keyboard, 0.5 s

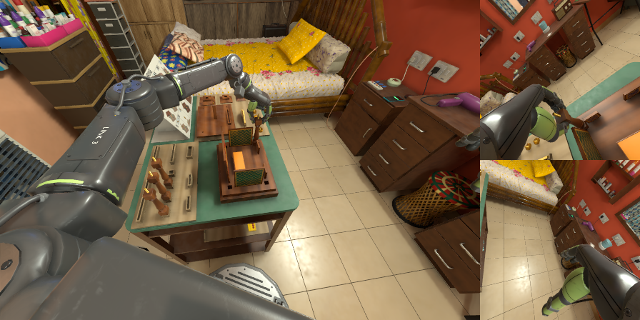R 424 235 191, 0 100 0, 55 0 84, 96, tips 15 -12 123, 21 106 124, 4 106 125, -13 107 122, -28 104 102. L 74 407 545, 0 100 1, -99 0 -12, 20, tips 15 -27 124, 23 -62 125, 6 -63 125, -10 -43 56, -22 -42 51. Base. Head 18 50. Camera 1353, 0 77 64, 100 0 0

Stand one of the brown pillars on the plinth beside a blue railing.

L> r2 z7 thumb -3 31 9 index 2 -18 5 middle 1 -16 5
